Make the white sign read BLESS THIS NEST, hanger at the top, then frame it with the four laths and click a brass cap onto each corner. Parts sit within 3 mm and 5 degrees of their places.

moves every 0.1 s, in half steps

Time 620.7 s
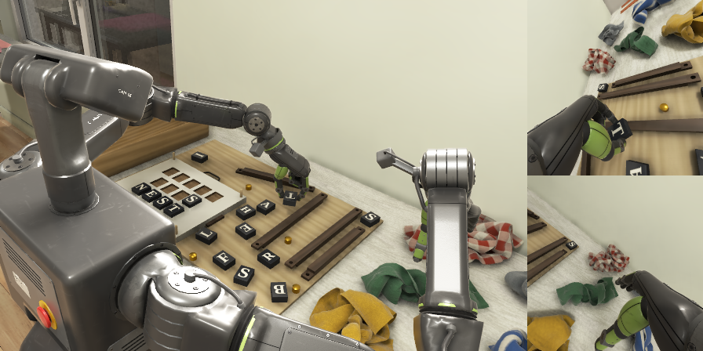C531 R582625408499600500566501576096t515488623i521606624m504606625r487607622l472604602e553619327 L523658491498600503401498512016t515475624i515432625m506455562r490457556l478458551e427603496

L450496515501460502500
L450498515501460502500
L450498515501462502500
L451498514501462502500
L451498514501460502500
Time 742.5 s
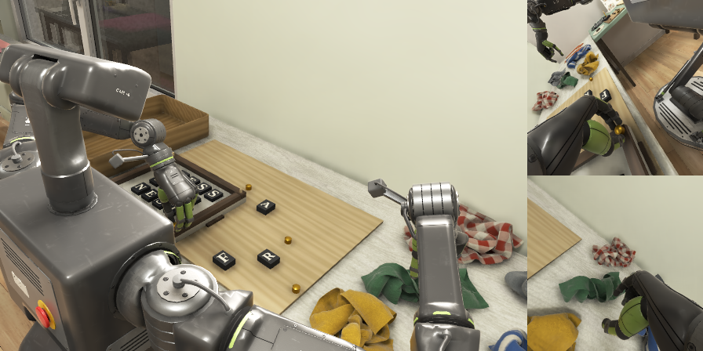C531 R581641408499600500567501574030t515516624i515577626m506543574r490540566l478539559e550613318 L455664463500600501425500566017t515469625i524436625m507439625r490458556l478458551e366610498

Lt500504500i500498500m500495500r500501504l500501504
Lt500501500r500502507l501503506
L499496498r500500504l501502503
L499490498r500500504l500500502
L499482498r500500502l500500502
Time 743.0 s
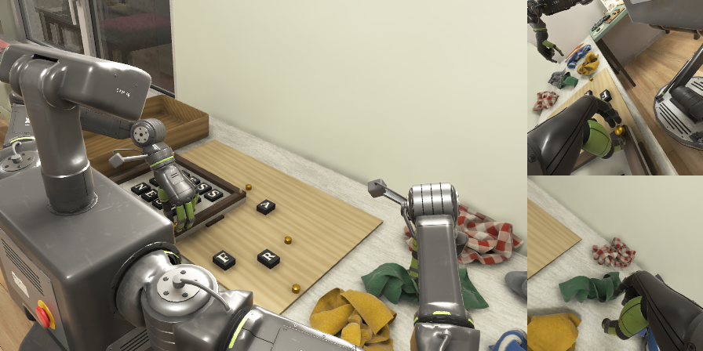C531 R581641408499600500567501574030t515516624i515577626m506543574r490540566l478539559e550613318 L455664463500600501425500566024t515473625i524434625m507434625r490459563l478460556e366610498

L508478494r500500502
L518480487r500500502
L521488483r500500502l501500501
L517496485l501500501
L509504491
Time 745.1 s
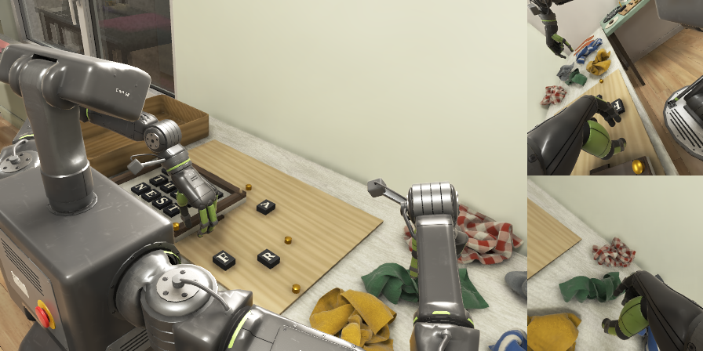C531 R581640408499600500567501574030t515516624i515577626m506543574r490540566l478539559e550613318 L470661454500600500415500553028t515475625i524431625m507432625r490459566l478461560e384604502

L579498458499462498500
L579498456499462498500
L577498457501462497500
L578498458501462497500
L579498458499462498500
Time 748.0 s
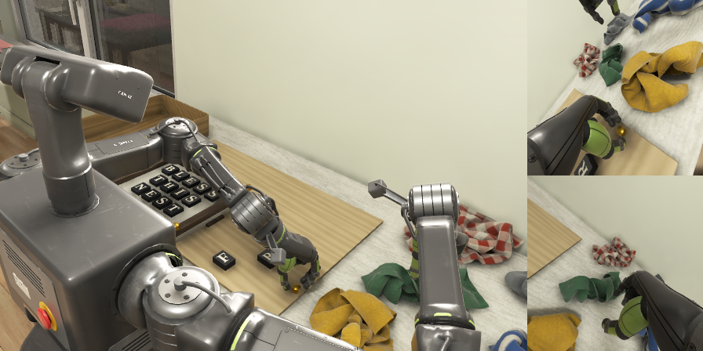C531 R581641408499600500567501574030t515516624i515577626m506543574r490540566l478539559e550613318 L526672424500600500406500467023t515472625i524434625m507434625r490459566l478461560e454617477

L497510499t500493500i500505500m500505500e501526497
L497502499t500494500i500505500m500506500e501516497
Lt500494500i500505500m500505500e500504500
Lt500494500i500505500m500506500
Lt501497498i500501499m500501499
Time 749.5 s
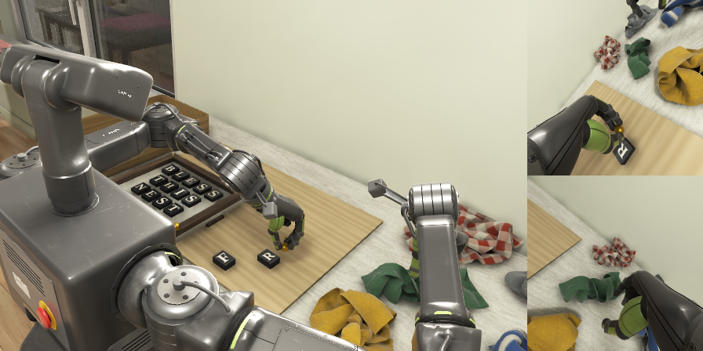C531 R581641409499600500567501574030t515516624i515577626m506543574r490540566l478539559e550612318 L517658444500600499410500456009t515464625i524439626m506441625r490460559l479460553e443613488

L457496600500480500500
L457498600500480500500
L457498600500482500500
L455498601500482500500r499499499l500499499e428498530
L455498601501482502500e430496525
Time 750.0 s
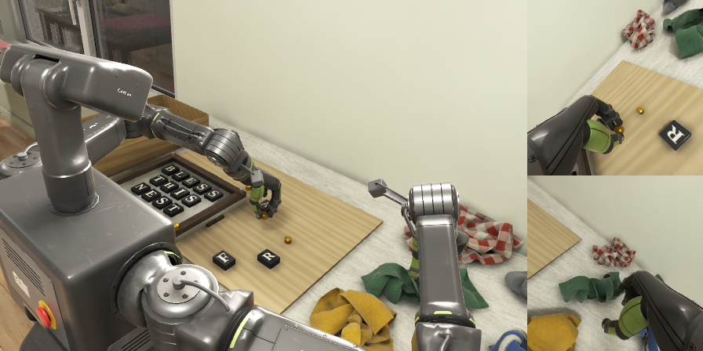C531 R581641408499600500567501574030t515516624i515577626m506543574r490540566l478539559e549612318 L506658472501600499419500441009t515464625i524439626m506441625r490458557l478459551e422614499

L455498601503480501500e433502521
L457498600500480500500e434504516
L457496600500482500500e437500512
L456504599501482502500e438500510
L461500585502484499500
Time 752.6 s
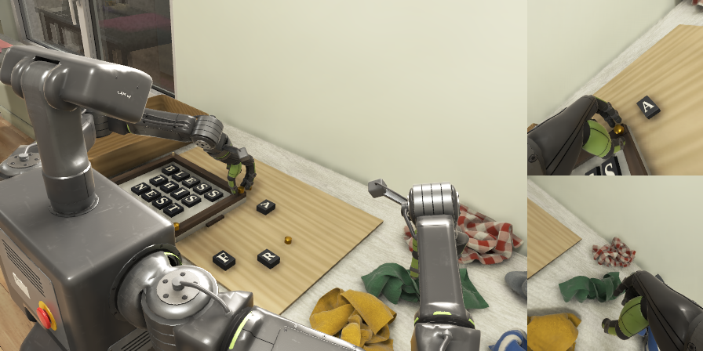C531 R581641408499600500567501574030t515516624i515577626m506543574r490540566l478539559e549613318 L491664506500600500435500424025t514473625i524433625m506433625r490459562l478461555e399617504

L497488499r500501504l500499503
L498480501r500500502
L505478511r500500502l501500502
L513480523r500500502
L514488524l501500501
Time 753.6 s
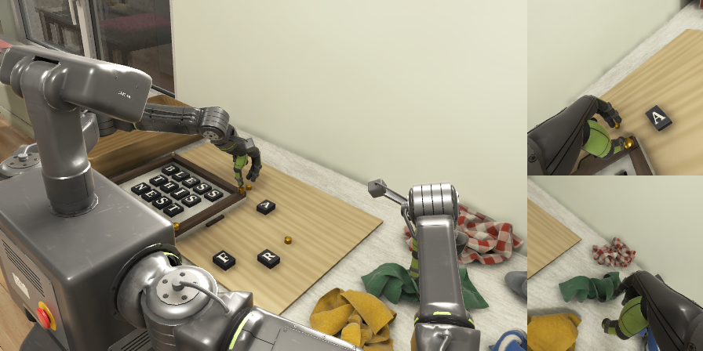C531 R581640408499600500567500574030t515516624i515577626m506543574r490540566l478539559e549613318 L495661511501600500435500424024t515473624i524433625m506433625r490460566l478461559e402616503

L496526500
L496532500
hold
L496530502
hold
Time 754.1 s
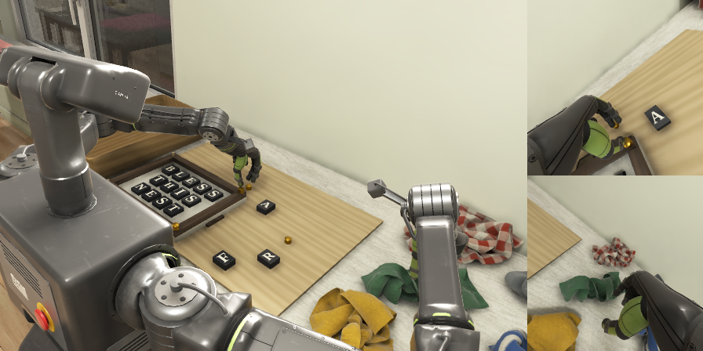C531 R581640408499600500567500574030t515516624i515577626m506543574r490540566l478539559e550613318 L495661511501600499434500424023t514472624i524433625m506433625r490460566l478461559e402617503

hold
L496510502t502501501e500498500
L495494504t503504501i500498500m500498500e498488501
L499492516t502505501
L502494528
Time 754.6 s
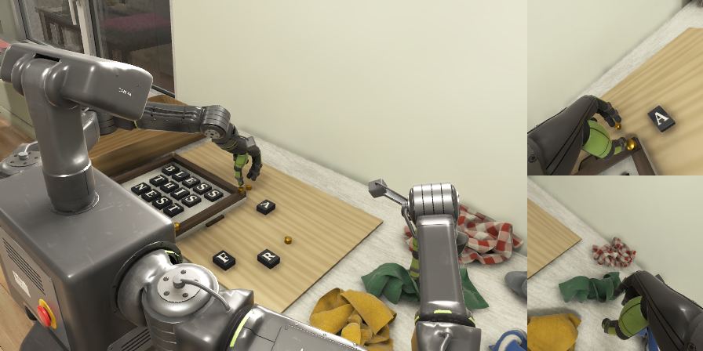C531 R582641409499600500567501574030t515516624i515577626m506543574r490540566l478539559e549612318 L495661513500600499435499424028t516475625i524432625m506432625r490460566l478461559e402615503

L505498548t499501500
L507502561
L503516543
L501528515
L498524501
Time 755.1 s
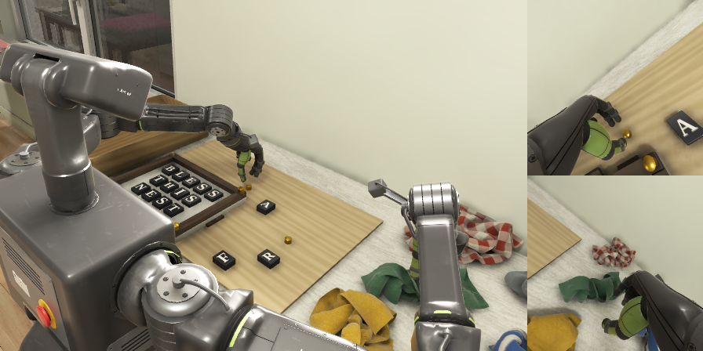C531 R581641408499600500567501574030t515516624i515577626m506543574r490540566l478539559e549612318 L497665523500600499435500424029t515476625i524432625m506432625r490460566l478461559e403618503

L497512499
hold
L497502499
hold
hold
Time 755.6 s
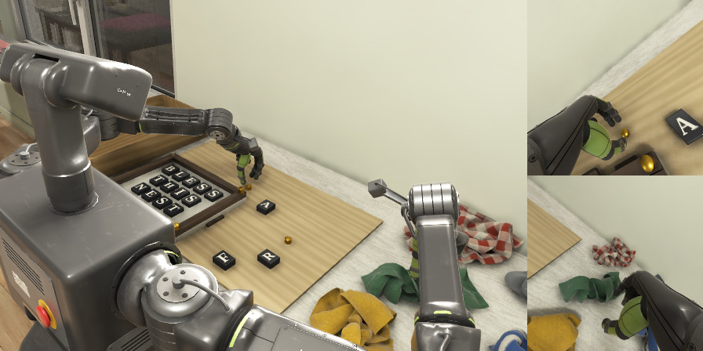C531 R581641408499600500567501574030t515516624i515577626m506543574r490540566l478539559e549612318 L496666523501600500435500424029t515476625i524432625m506432625r490460566l478461559e403619503

L497504499
L497514499
L497524499498500501500
L497526499t500494500i500505500m500505500
L497518499
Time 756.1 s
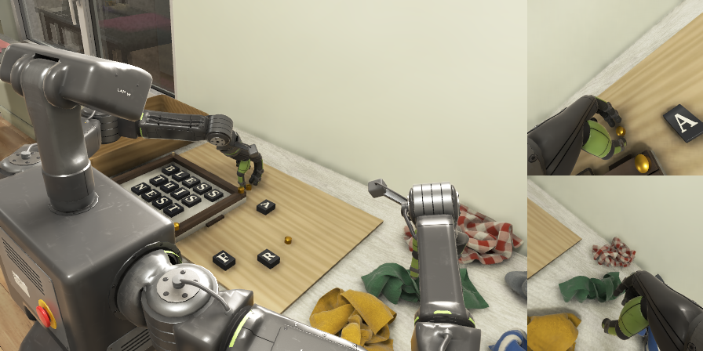C531 R581641408499600500567501574030t515516624i515577626m506543574r490540566l478539559e549612318 L496672523500600499435499424024t515473625i524434626m506434625r490460566l478461559e403621503

L497510499t500494500i500505500m500505500
Lt500495500i500506500m500505500
Lt499495500i500505500m500505500
Lt499495500i500506500m500505500
Lt500499500m500505500
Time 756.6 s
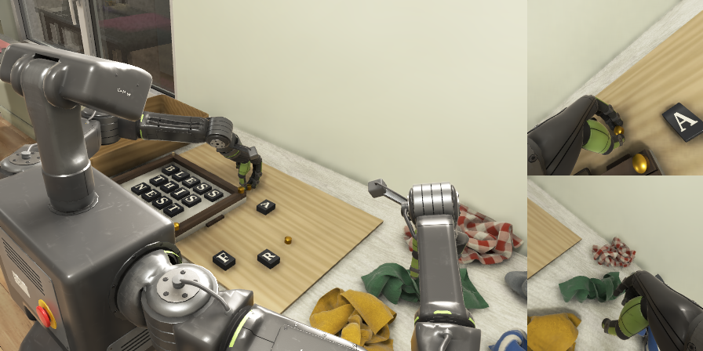C531 R581641408499600500567501574030t515516624i515577626m506543574r490540566l478539559e549612318 L496672523500600499435499424012t515467625i524441626m506440626r490460566l478461559e403622503

L498496501t501496498i499502499m500501499
L498488501t501491497i499503498m500503498r500500498l501500499e498488501
L496476502t501485495i499504498m500504497r500500497l501500497
L490458503500502500500t501487496i499506498
L482444509500504500500r500500497l501500497
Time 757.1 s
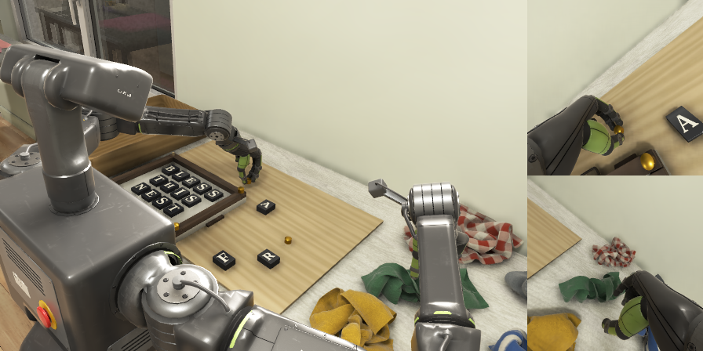C531 R582641408499600500567501574030t515516624i515577626m506543574r490540566l478539559e549612318 L495666523500600499434499425010t515465624i524441625m506441625r490460563l479461557e402619503

L460446519500510500500t501489497r500500497l501500497
L438454532500516500500
L418470542499520498500r500500497l500500498
L405486548499524498500l500500498e408498493
L400496550500524500500e410498488
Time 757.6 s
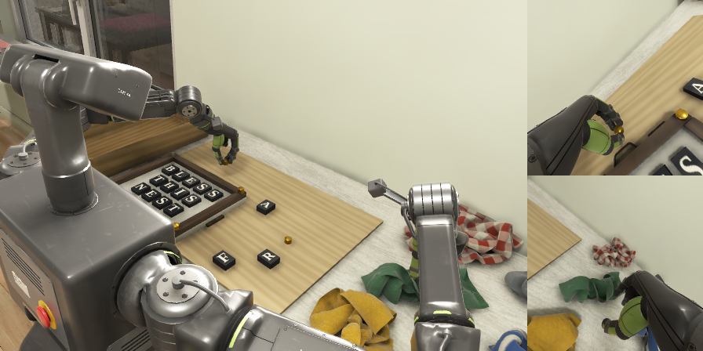C531 R581640408499600500567501574030t515516624i515577626m506543574r490540566l478539559e549612318 L476658534501600499422500438010t515465624i524441625m506441625r490460559l479461553e384616503

L400498550500524500500r500499498l500499498e419502483
L400498550500526500500e430502483
L401498552500526500500
L401498552500524500500r500499499l500499499
L402500549500524500500
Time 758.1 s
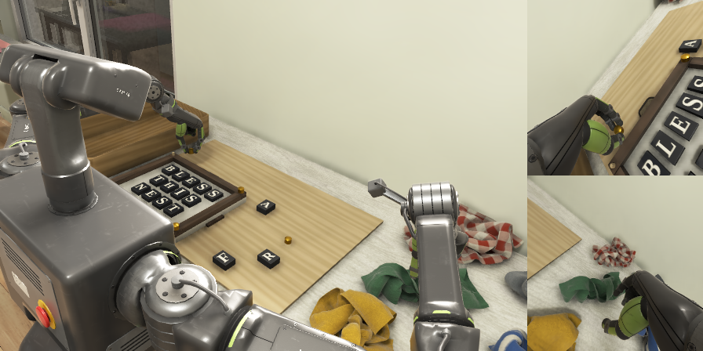C531 R581641408499600500567501574030t515516624i515577626m506543574r490540566l478539559e549612318 L448658548501600499410501457010t515465624i524441625m506441625r490459557l479459551e365616498

L416502542501522502500
L433504532503518501500r499499499l500499500
L461508516
L487512504500504500500
hold
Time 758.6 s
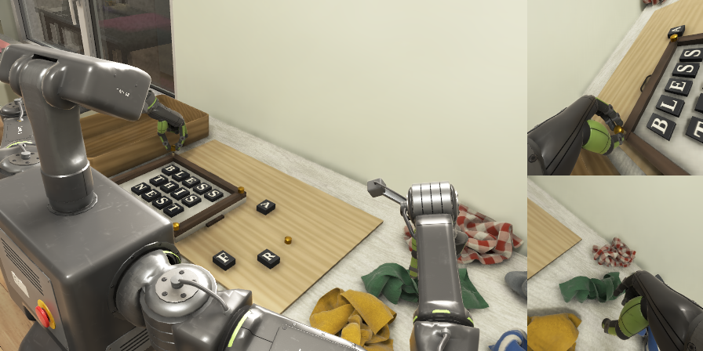C531 R581641409499600500567501574030t515516624i515577626m506543574r490540566l478539559e549612318 L437660554501600500406501467010t515465624i524441625m506441625r490458556l478458551e360618495

hold
hold
L499498498
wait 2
L501498497
hold
L501498497
hold
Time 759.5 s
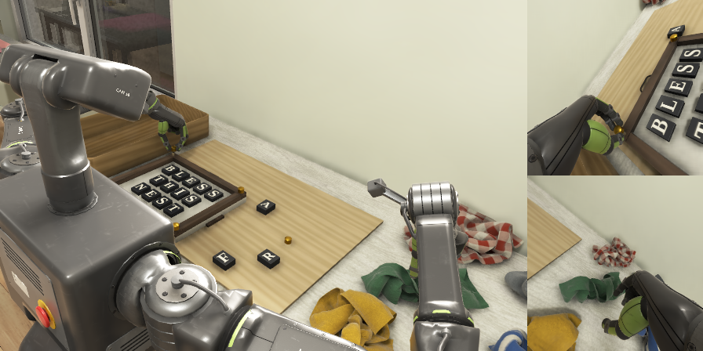C531 R581641409499600500567501574030t515516624i515577626m506543574r490540566l478539559e549612318 L437660554501600500406501467010t515465624i524441625m506441625r490458556l478458551e361618496

hold
hold
L496502497
L495506498
L495510498
L497510499t501492498i499505499r500499499
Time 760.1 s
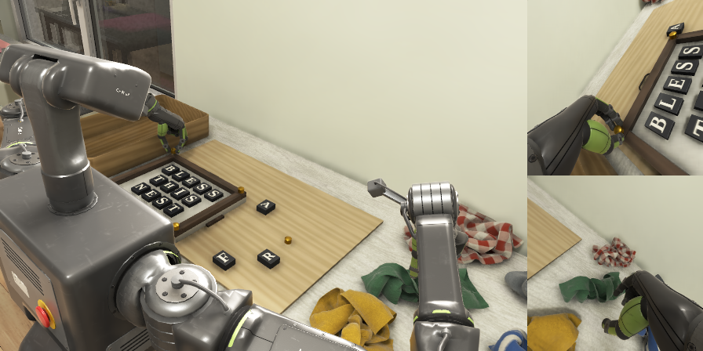C531 R581641409499600500567501574030t515516624i515577626m506543574r490540566l478539559e549612318 L436662554501600500406501467010t515465624i524441625m506441625r490458556l478458551e360618495

L499508498t500497499i500502499m500501499r500499500
L499506498t500501500i500499500m500499500r500501500
Lt500503500i500496500m500497500r500501500
Lt500505500i500495500m500495500
Lt500506500i499494500m500493500r500500503l501502502
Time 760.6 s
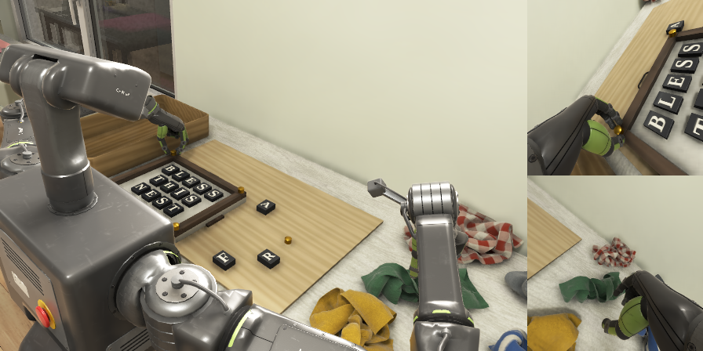C531 R581641409499600500567501574030t515516624i515577626m506543574r490540566l478539559e549612318 L436664554501600500406501467018t515470624i525437625m506437625r490459556l478458551e360619495

Lt500504500m500496500r500501504l500501503
Li499498500r500501508l501502506
hold
L499490498l500500503
L500480500r500500502l500500502
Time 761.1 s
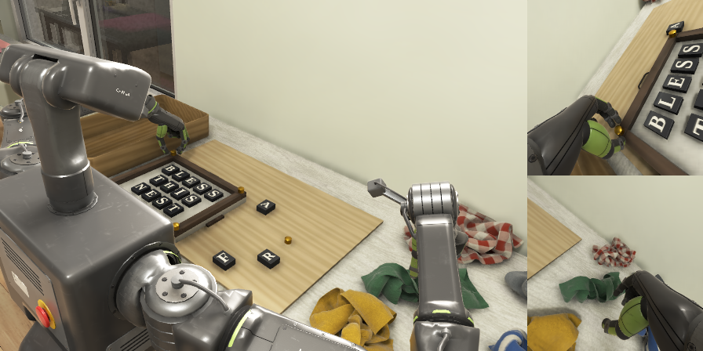C531 R581641409499600500567501574030t515516624i515577626m506543574r490540566l478539559e549612318 L436663554501600500406501467024t515473624i523434625m506434625r490460565l478460557e360619495

L509476505l500500502
L520480510r500500501
L526488512
L520496510
L512502506
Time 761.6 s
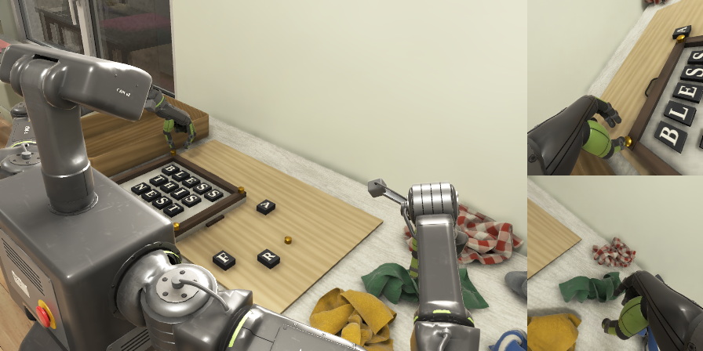C531 R581641409499600500567501574030t515516624i515577626m506543574r490540566l478539559e549612318 L442660557501600500406501467024t515473624i523434625m506434625r490460566l478461559e365618498

L503506501
L497512499
L496520497
L496526497
L497532499
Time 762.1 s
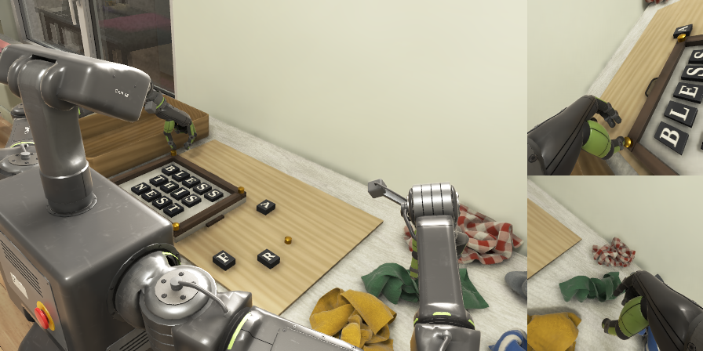C531 R581640408499600500567500574030t515516624i515577626m506543574r490540566l478539559e549612318 L442661556501600501406501467023t514471624i523434625m506434625r490460566l478461559e366619498

L498534501
hold
Lt502501501
hold
L498528501t503501501e495496498
L498510501e494496496
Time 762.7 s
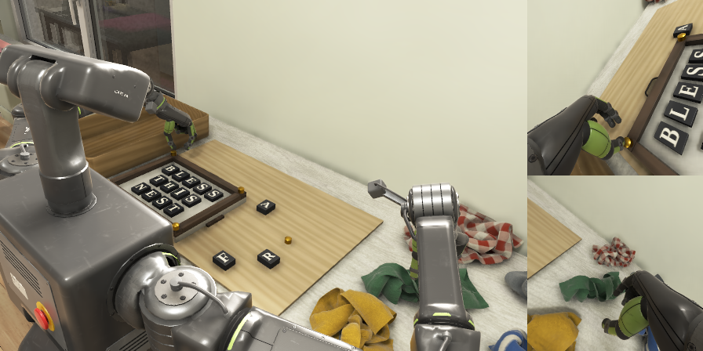C531 R581640408499600500567500574030t515516624i515577626m506543574r490540566l478539559e549612318 L442661556501600501406501467024t514472624i523434625m506434625r490460566l478461559e366618498

L497494499t503504501i500498500m500498500e495498498
L502484495t503505501e495496498
L509478487501498497500t501504501
L533484458502494499500t499500500
L558490430502488499500
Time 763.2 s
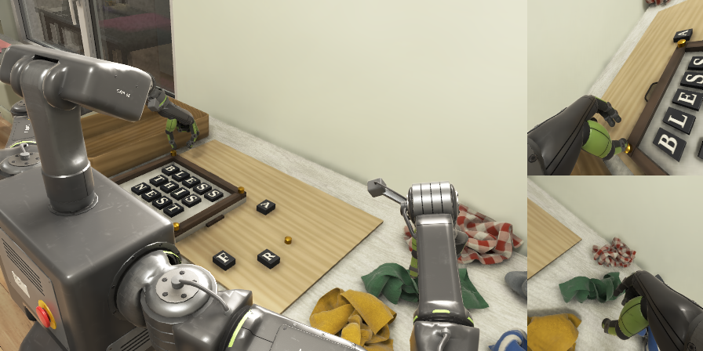C531 R581640409499600500567501574030t515516624i515577626m506543574r490540566l478539559e550612318 L445658553500600500406500465030t516476625i524432625m506432625r490460566l478461559e365617498

L571496417500486500500
L574498414500486500500
L574498414500486500500e525492510
L572498414499486498500e535490512
L572498414499486498500
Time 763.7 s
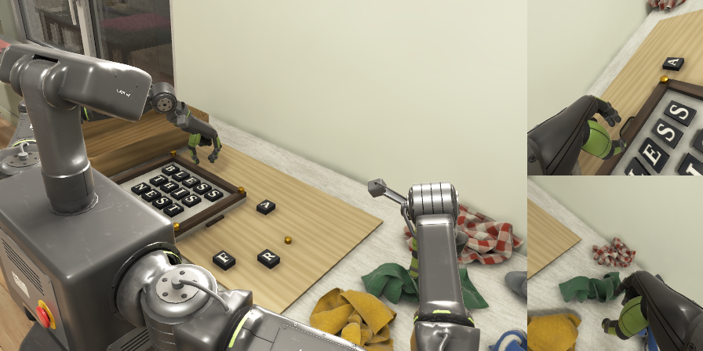C531 R581641409499600500567501574030t515516624i515577626m506543574r490540566l478539559e550612318 L465658530500600500411501453029t516475625i524432625m506432625r490460566l478461559e370616500

L572498414500486500500
L573496416500486500500
L571498417499486498500
L570498415499486498500e582490509
L572498414498486501500
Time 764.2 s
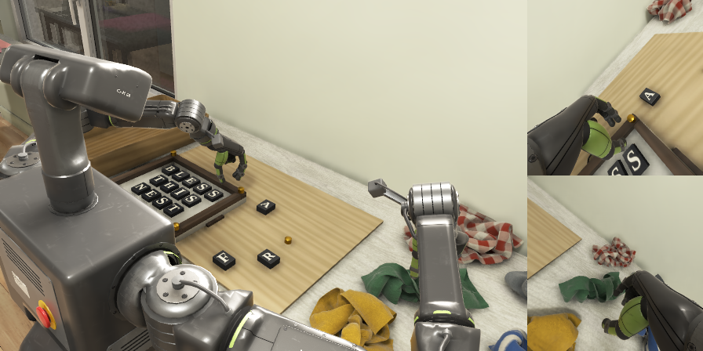C531 R581641408499600500567501574030t515516624i515577626m506543574r490540566l478539559e550612318 L486658507501600500418500442029t516475625i524432625m506432625r490460566l478461559e389615503

L573496416500486500500
L571498417499486498500
L571498417499486498500
L570498415500486500500e610494476
Re500498500 L570498415500486500500e610490465
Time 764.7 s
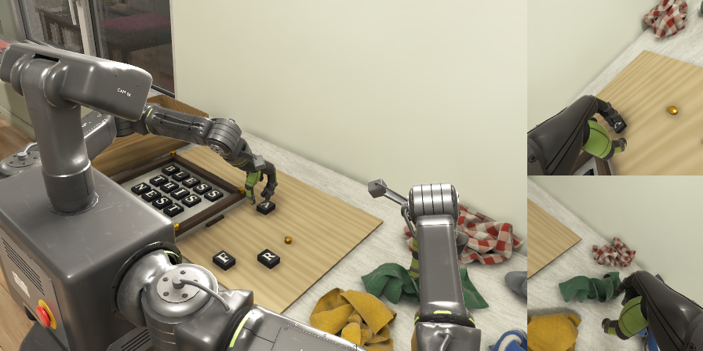C531 R581641408499600500567501574030t515516624i515577626m506543574r490540566l478539559e549611318 L506658484500600499427500432029t516475625i524432625m506432625r490460566l478461559e418614500

L571500417500486500500e606494458
L568506419500486500500e604498448
L560504427499488498500
L535524457
L509534487
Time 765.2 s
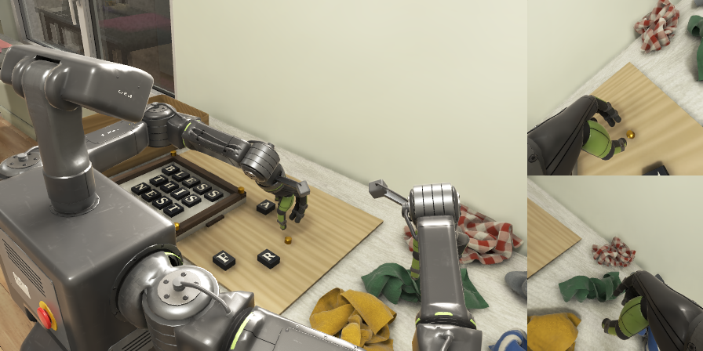C531 R582641408499600500567501574030t515516624i515577626m506543574r490540566l478539559e549612318 L523661464500600499434499424029t516475625i524432625m506432625r490460566l478461559e442614489

L496532502
L496520502
L497508499
hold
hold
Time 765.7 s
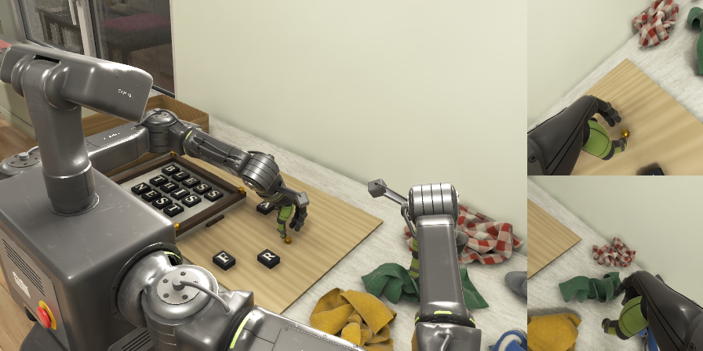C531 R581641408499600500567501574030t515516624i515577626m506543574r490540566l478539559e549612318 L523666464500600499434499425029t516475625i524432625m506432625r490460566l478461559e442617489

hold
hold
hold
L496498502
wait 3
L496506500
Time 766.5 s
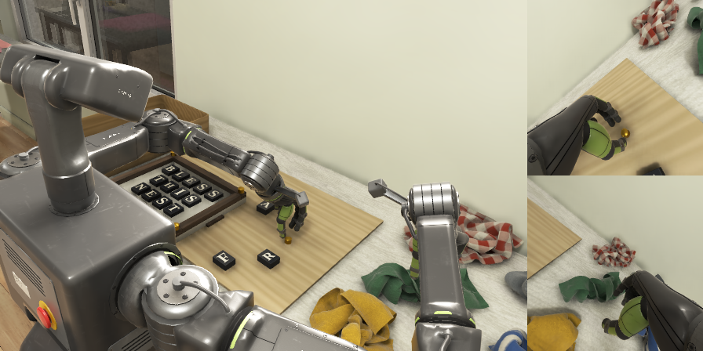C531 R581641408499600500567501574030t515516624i515577626m506543574r490540566l478539559e549612318 L523666465500600499434499425029t516475625i524432625m506432625r490460566l478461559e441617489

L496514502501498502500
L498524501
L499526498t499494500i500505500m500505500
L497520499
L497510499t500494500i500505500
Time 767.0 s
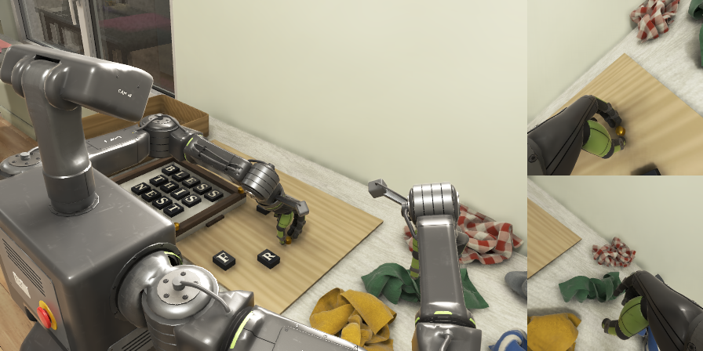C531 R582641408499600500567501574030t515516624i515577626m506543574r490540566l478539559e549612318 L523672465499600499435499424021t515471625i524435626m506435625r490460566l478461559e442620488

Lt500494500i500506500m500505500
Lt500495500i500505500
Lt500495500i500506500m500505500
Lt500500499i500501499m500505500
L498496501i500500499m500505500
